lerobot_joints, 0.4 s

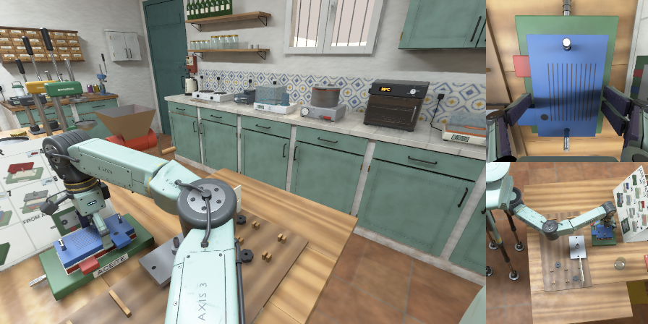R joints 43 106 -87 72 -76 98 -69, 828 -59 938, 0 0 -100, 99 15 0, 113. Torso joints 606. Base. Camera 227 -58 1368, 70 -57 -43, -63 -77 0
{"j1.pos": 42.8, "j2.pos": 106.1, "j3.pos": -86.8, "j4.pos": 71.7, "j5.pos": -75.6, "j6.pos": 97.8, "j7.pos": -68.5, "grip.pos": 94, "t1.pos": 605.6, "forward.pos": 0.0, "left.pos": 0.0, "turn_left.pos": 0.0}

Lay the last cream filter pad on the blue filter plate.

{"j1.pos": 42.7, "j2.pos": 107.3, "j3.pos": -86.0, "j4.pos": 70.6, "j5.pos": -74.7, "j6.pos": 99.2, "j7.pos": -69.1, "grip.pos": 94, "t1.pos": 605.7, "forward.pos": 0.0, "left.pos": -0.1, "turn_left.pos": 0.0}
